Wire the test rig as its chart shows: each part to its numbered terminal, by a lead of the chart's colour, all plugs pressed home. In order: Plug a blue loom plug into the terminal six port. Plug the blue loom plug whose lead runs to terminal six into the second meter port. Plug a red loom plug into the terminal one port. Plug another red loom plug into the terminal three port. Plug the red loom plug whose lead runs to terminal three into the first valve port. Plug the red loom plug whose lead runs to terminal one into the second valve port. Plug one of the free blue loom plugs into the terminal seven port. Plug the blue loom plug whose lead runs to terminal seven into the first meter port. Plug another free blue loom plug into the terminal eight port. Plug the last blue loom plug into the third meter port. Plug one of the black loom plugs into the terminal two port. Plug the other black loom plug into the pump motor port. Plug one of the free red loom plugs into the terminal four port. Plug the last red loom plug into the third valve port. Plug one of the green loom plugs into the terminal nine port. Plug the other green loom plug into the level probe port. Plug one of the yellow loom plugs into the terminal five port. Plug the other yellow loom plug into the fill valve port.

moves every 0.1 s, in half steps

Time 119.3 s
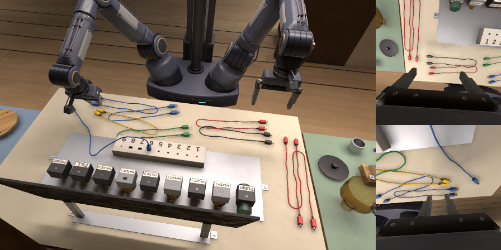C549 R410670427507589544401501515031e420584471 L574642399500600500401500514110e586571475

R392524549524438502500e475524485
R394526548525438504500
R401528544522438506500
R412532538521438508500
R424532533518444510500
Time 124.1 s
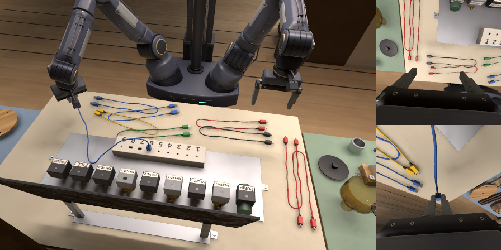C549 R386669431473589537419500442013e418583477 L574642399500600500401500514110e586571475

R570406429474508481500
R574406427472506479500
R572410430471506481500
R573406429471506481500
R572408430472508482500e506498497
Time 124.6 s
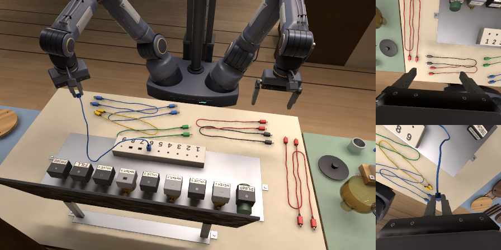C549 R405645412491599514415500447013e422579481 L574642399500600500401500514110e586571475

R573406429472508482500e504500493
R572410430471508484500
R574406427471506484500
R574410427471506484500
R575416425471506484500
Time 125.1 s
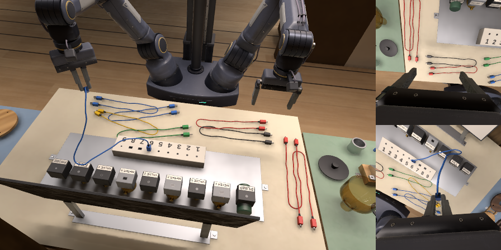C549 R424622393506599489412500452013e425579477 L574642399500600500401500514110e586571475

R580428419468506483500
R583444416469504485500
R591462409468502483500
R593478407468502483500
R596488401467502485500
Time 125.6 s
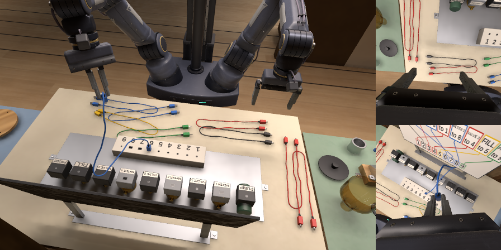C549 R446611370519591463411500455013e429581467 L574642399500600500401500514110e586571475

R598492400467500485500
R599496398467500485500
R596496401468500483500
R592504408469496485500
R586518419474490486500
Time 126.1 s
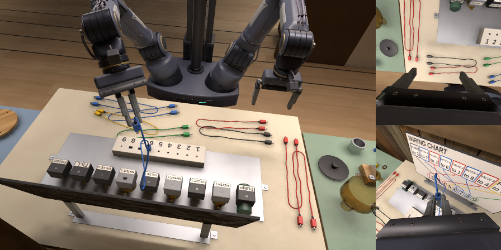C549 R469611347530577443411500454013e436586455 L574642399500600500401500514110e586571475

R570542440479478489500
R558570459485464492500e480554450
R540602484493450496500e462568448
R530624502499438499500
R522628512501434501500
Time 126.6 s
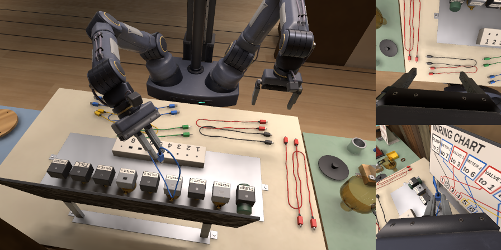C549 R483631338553569451432500426013e431600442 L574642399500600500401500514110e586571475

R522634515503434503500
R525624515501440501500
R524618513500446503500
R521600513500458503500
R518580510500470503500
